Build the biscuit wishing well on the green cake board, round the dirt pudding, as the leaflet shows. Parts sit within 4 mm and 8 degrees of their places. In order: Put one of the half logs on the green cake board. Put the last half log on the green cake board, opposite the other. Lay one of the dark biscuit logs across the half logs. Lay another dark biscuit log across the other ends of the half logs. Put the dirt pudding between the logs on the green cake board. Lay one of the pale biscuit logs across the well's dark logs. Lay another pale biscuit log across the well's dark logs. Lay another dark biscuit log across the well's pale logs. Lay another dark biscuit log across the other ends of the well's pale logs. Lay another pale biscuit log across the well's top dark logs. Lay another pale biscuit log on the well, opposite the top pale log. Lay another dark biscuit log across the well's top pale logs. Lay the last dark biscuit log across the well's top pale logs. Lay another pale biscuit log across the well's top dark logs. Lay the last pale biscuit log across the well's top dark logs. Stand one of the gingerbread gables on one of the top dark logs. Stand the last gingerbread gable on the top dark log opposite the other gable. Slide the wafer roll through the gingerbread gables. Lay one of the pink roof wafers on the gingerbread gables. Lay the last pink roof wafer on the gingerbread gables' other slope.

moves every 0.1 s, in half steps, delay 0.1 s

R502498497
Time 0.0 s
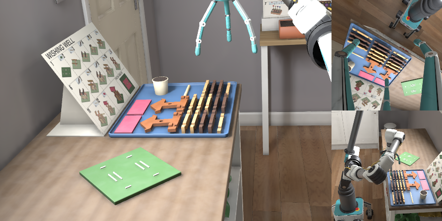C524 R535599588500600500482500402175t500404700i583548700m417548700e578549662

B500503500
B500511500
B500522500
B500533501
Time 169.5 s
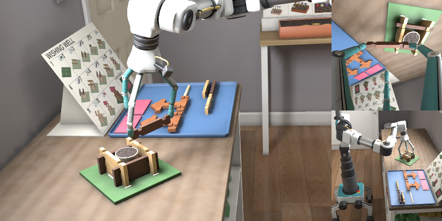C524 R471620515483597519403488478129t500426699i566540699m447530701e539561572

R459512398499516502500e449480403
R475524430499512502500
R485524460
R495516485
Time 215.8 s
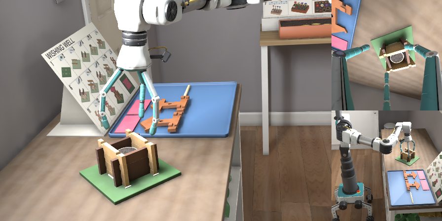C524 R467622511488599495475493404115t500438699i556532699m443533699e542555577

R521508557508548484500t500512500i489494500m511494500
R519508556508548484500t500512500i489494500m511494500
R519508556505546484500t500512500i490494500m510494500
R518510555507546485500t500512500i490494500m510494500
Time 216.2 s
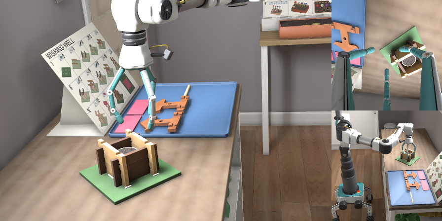C524 R471623521497600501449499414082t500454699i542524699m458525699e544553579

R519510556507546485500t500512500i490494500m510494500
R519510556507546485500t500512500i490494500m510494500
R518508555507546485500t500505500i490494500m510494500
R518508555505546484500t500504500i496498500m504498500
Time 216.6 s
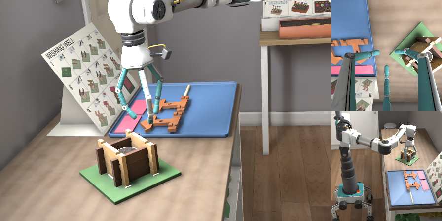C524 R474625531506600504429507430052t500470699i529517699m470517700e545554581

R515508556507546485500i497498500m504498500
R517510557507548485500t500505499i495497499m505497499
R517510557507548485500t500501500i499499500m502499500
R517508557507546485500t500499500e507500507
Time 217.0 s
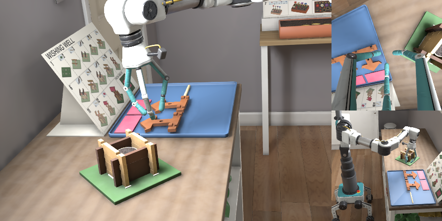C524 R477627541516599504414516452039t500474699i522513699m477513699e546554582

R517508557505546484500e506498506
R517510557507546485500
R517512557507546485500
R517514557507546485500
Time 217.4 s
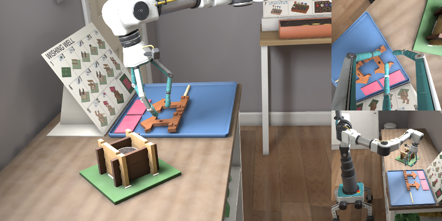C524 R480629551525597501406525477042t500472699i524514699m476514699e548554584

R516516559507546485500
R514520558507546485500
R514528553506542487500
R512532545505536489500
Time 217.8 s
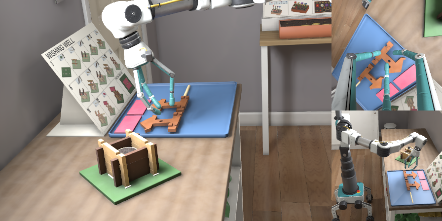C524 R483632560533594497406533503042t500472699i524514699m476514699e549556584

R509532531502526492500
R506526518502516497500
R506518506
hold
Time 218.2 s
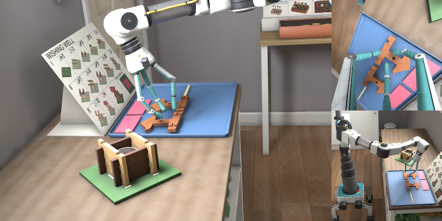C524 R484638565537593493409537517042t500472699i524514699m476514699e549558584

hold
hold
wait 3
R502504497501500498500
R502514497
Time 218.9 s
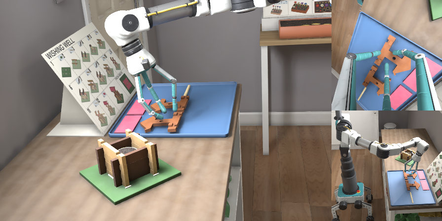C524 R485638566536593493409537517042t500472699i524514699m476514699e549559584

R502528497
R502534497
R502530497
R502520497
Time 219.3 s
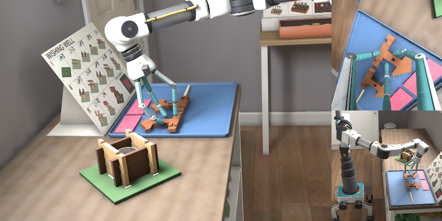C524 R485643566537593493409538517042t500472699i524514699m476514699e548561583

hold
R502502497
Re493496496
Rt500504500i496498500m504498500
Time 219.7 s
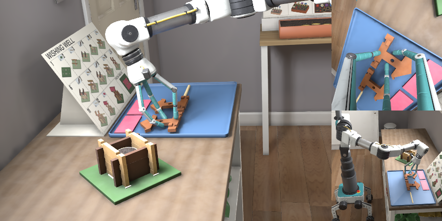C524 R485645565537593493409538517042t500472699i524514699m476514699e548562583

hold
Rt500504500i496498500m504497500
Rt500504500i496498500m504497500
Rt500504500i496498500m504498500
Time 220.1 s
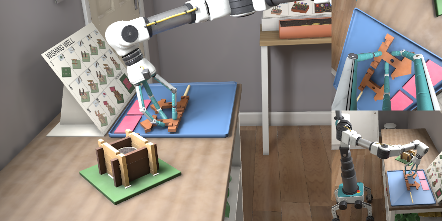C524 R485645565537593493409538517034t500477699i520512699m480512700e548561583

Rt500501500i497499499m503499499
Rt500503498i492496497m508496497
Rt500504498m509496497
hold
Rt500501500
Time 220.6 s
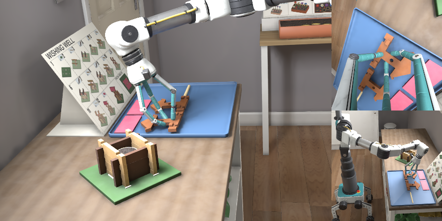C524 R485645565537593493409538517026t500482697i519509699m482509699e548561583

Ri492498498
hold
hold
R502484497
R501468491502500504500
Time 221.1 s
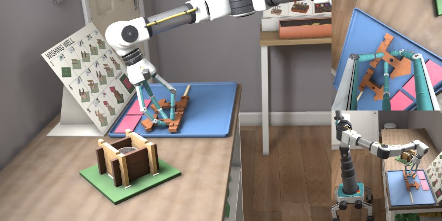C524 R485645565537593493409538517025t500483697i519508699m482508699e548561583

R498444480507504511500
R496428465512508519500
R491422450518512528500
R489426437521514534500
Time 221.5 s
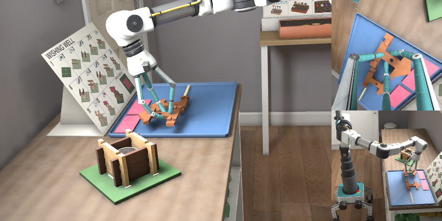C524 R483637562531595497407531521025t500483697i519508699m482508699e550558586

R486436431522516537500
R486446428524518538500e510476511
R486454428524518538500e502478504
R486458428524518538500
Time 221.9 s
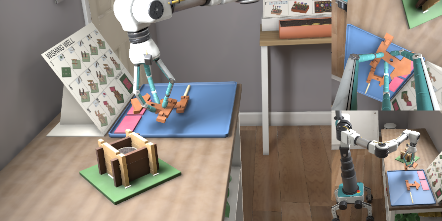C524 R480628552511599508406508532025t500483697i519508699m482508699e553554589

R486460428523516540500
R484460427524516541500
R484460427524516541500
R484462427525516539500
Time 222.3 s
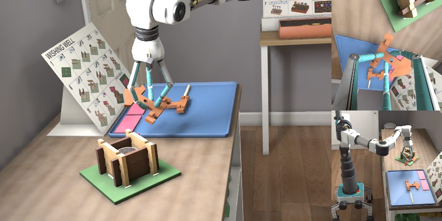C524 R475621542490597521410482541025t500483697i519508699m482508699e552551588

R483464428525516539500
R481464427524516541500
R481464427524516541500e450486439
R480464429524518541500e447462430
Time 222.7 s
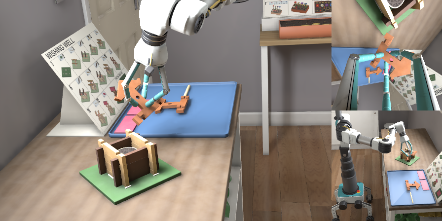C524 R471615531472589537421457544025t500483697i519508699m482508699e545550581

R478464428525518539500e443438416
R478466428525516539500e446428408
R477466430525516539500e449422396
R478468433525516539500e452428384
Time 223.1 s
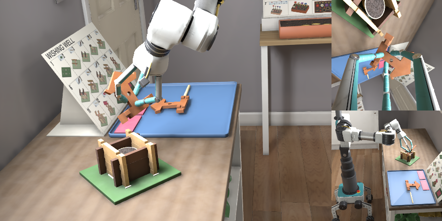C524 R466609521458574552438435543025t500483697i519508699m482508699e535542567

R476472432524516541500e456432370
R475480433524516541500
R474498432524516541500e467468355
R475522438524516538500e470504357
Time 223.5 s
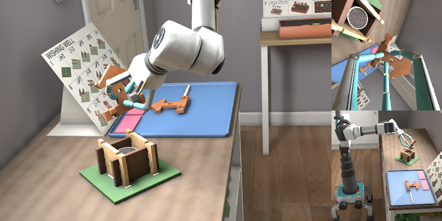C524 R461604511449555566459417538025t500483697i519508699m482508699e528532547

R479548447519512530500e476530375
R487568464512508522500
R495566478507504511500
R498548492
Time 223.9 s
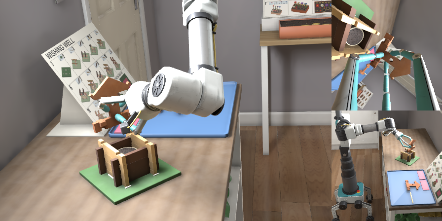C524 R457611504446539575476408531025t500483697i519508699m482508699e523535526

R500524496
hold
hold
hold
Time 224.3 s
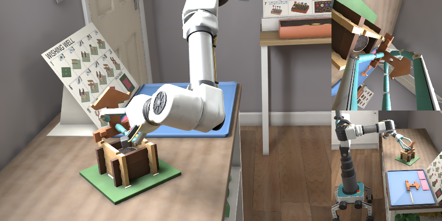C524 R457616503446538575477408530025t500483697i519508699m482508699e522540523

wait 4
R503502499502500504500
R503508499504500505500
R503512499504500505500
R501510498
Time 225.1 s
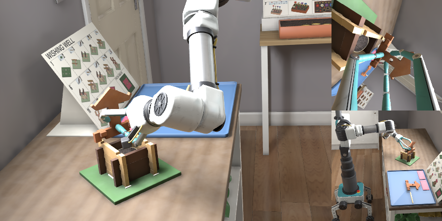C524 R457616503446537575477407530025t500483697i519508699m482508699e522541523

R501510498
R501508498
R502506497
hold
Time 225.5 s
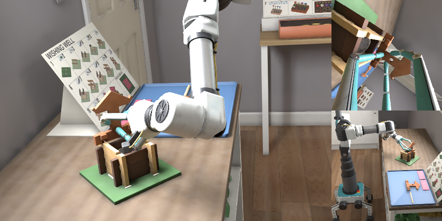C524 R457618504445536576479407529025t500483697i519508699m482508699e522543522

hold
R503498499
hold
hold
hold
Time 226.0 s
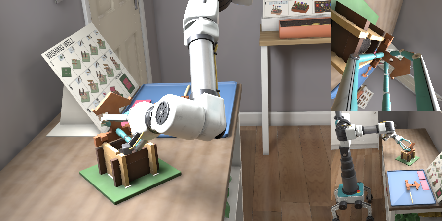C524 R457619504445536576479407529025t500483697i519508699m482508699e522543522

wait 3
R502498497
R500500496
hold
R501502498
R501502498
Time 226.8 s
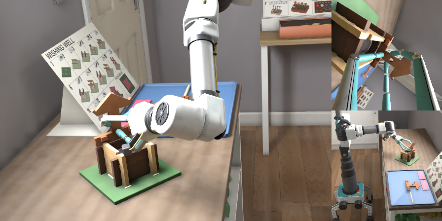C524 R457619503445536576479407529025t500483697i519508699m482508699e522544522

R503504499
hold
hold
hold
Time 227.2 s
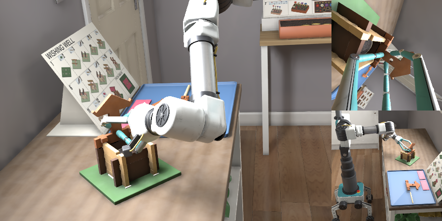C524 R457620504445536576479407529025t500483697i519508699m482508699e522544521

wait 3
R501500498
R499502497
hold
R500502496
Rt500498501i495500499m504500499
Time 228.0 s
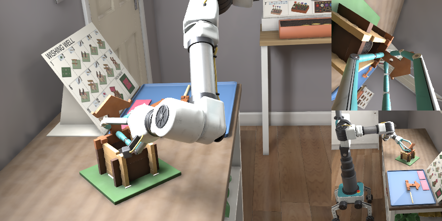C524 R457621504445536576479407529025t500483697i519508699m482508699e522545521

R502500497t500493502i501503500m499503500
Rt500490502i505505501m495505501
Ri505505501m495505501
Rm496504500
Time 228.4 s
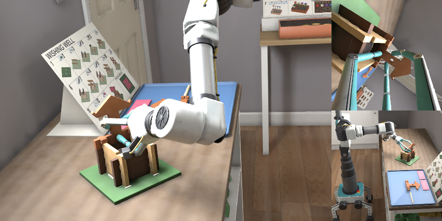C524 R457621503445535576479407529036t500475699i522512699m479512700e522545521

Rt500497500m499501500
hold
hold
hold
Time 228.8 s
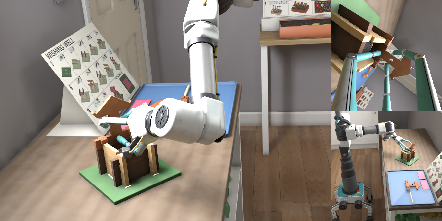C524 R457621503445536576479407529041t500473699i524514700m476514700e522545521

Rt500498500
R506498494
R513492482e499496486
R525480466e500488477
R537460448
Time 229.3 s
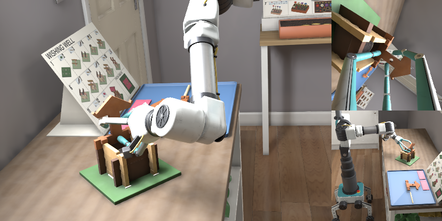C524 R457621503445536576479407529042t500472699i524514700m477514700e522545521

R540430447t500501500
R532400456e506430483
R519376484498500499500
R515366509497498493500e525356517
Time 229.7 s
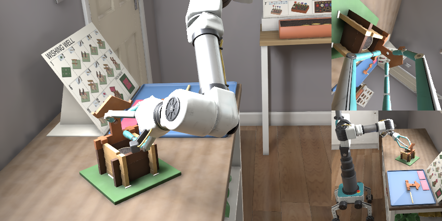C524 R463612495445536575479407529042t500472699i524514700m477514700e522539517

R517386541491496485500e529372564
R522422572483490473500e535394608
R528468592479488466500e537436650
R529502607476484462500
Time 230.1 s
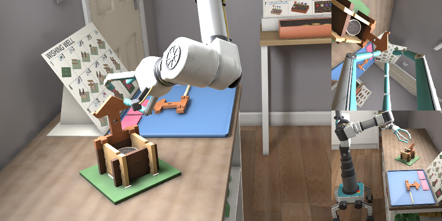C524 R465593499445543572472410532042t500472699i524514700m477514700e526519525

R530520608476484459500
R530530608476484459500
R527534608476484459500e566504653
R526536607476484459500e573512645
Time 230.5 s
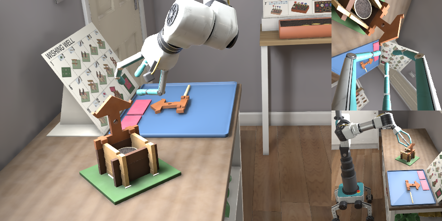C524 R470597517451563560450423540042t500472699i524514700m477514700e534514552

R526534607476484459500e579514635
R526534607475484461500e583522626
R525536609475484461500e586524616
R522536610475484461500e580528598
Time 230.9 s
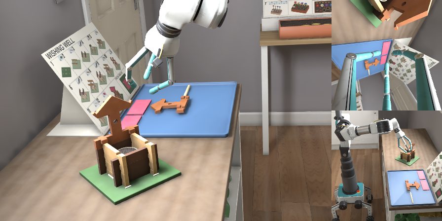C524 R475604534463581546430443544042t500472699i524514700m477514700e547516575

R520536609476484459500e574528583
R519536610476484459500e568532572
R520538609474482458500e556534558
R519540610473482460500e545536546
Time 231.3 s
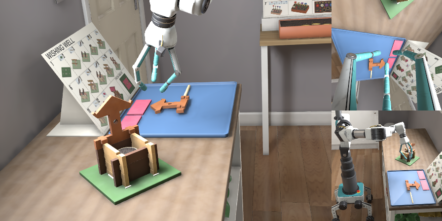C524 R479611551479593530416467543042t500472699i524514700m477514700e559520590

R519540610475484461500e531534533
R519540610475484461500e515536521
R519540610476484459500e498536508
R519542610476482459500e487540499
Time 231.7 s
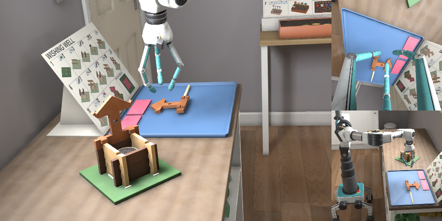C524 R484619569499599515408494538042t500472699i524514700m477514700e566526596

R519546610477482460500e468542487
R520550609476482462500e450550474
R517554602478484463500
R514558588479486469500
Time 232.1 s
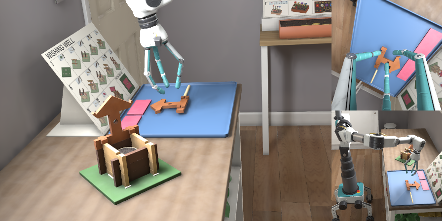C524 R488627587521598501406520527042t500472699i524514700m477514700e562532595

R511556566486490477500
R509546539492494486500
R506530518497496493500
R505514503
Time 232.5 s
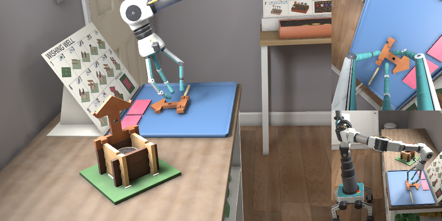C524 R491636599536593493409537518042t500472699i524514700m477514700e553542589

hold
hold
hold
hold
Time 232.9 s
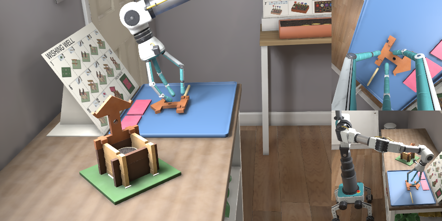C524 R491638600537593493409538517042t500472699i524514700m477514700e552544588

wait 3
R503506499
R503514499
R501528498
R502532497
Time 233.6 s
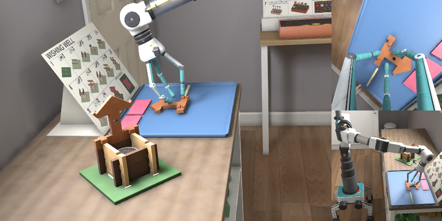C524 R491640600537593493409538517042t500472699i524514700m477514700e552544588

R502530497
R503520499
hold
hold
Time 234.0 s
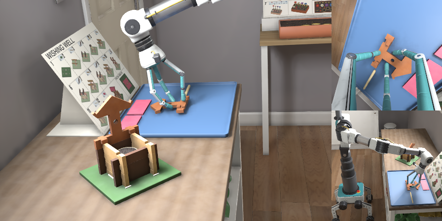C524 R491645600537593493409538517042t500472699i524514700m477514700e551547587

hold
Rt500502500i497498500m503498500
Rt500505500i495497500m505497500
Ri495497500m505497500
Rt500505500i495497500m504498500
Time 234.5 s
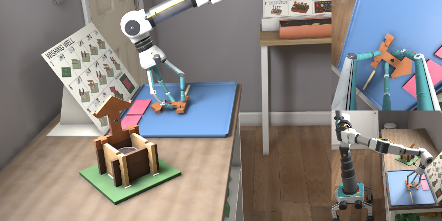C524 R491645600537593493409538517036t500475699i521512700m479512700e551548587

Rt500501500i498499499m502499499
Rt500503499i493497498m507497498
Rt500505499i491495497m509495497
Rt500505498m509495497
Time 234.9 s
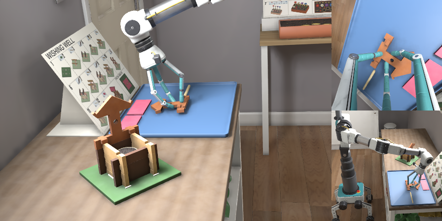C524 R491645600537593493409538517028t500480699i519510700m482510699e551548587

Ri491497497
hold
hold
R502482497
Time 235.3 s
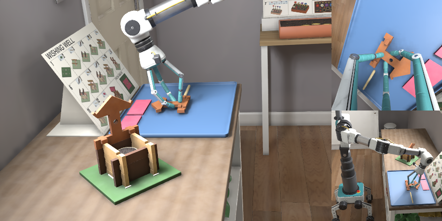C524 R491645600537593493409538517024t500484697i518508699m482507699e551548587

R502466497e498484496
R502434497
R505408496
R503382488502500504500
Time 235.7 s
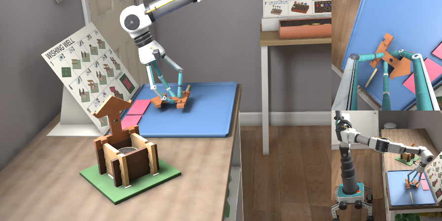C524 R491639600537593493409537517024t500484697i518508699m482507699e551545588

R502370473505502508500e528430519
R500372446511506516500
R497382421516512524500
R494406398519514530500
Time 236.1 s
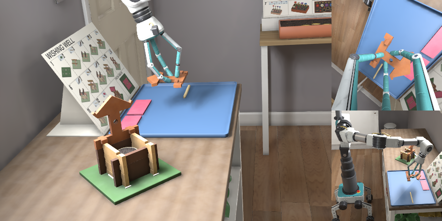C524 R490620595531595496407531520024t500484697i518508699m482507699e557533592

R493428385521516534500
R489446376522518537500e538458514
R488454373523518540500e525464506
R489458372523518540500e512462496
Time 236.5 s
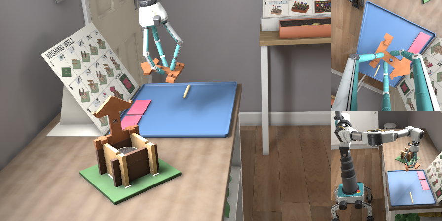C524 R487608578512599507406510532024t500484697i518507699m482507699e566524596

R491460373523518540500e497468486
R490462374523518540500e484466476
R488464373524518541500e471462463
R488464373524518541500
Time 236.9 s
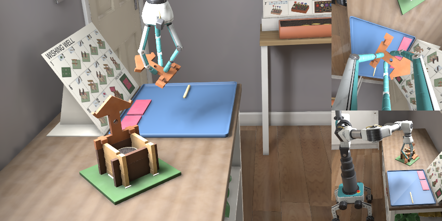C524 R484602558491597521410484540024t500484697i518507699m482507699e566517594

R487464372523518542500
R487464372522518541500
R487466375522518541500e432464409
R485466376523518540500e426462391
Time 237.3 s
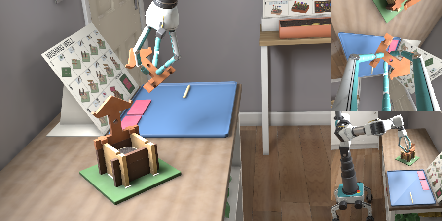C524 R480596539472589536421458545024t500484697i518507699m482507699e558511584

R485466376524518541500e424466376
R483466375524516541500e425472362
R483468375524516541500e428482353
R482468376524516541500e435488343
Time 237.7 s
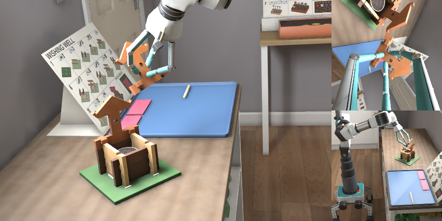C524 R476590520458575551438436545024t500484697i518507699m482507699e545504564

R482470376524518541500m509499498e443498333
R482478376524518541500e452506323
R483494379524518541500e468504307
R482530391522514537500e473528310
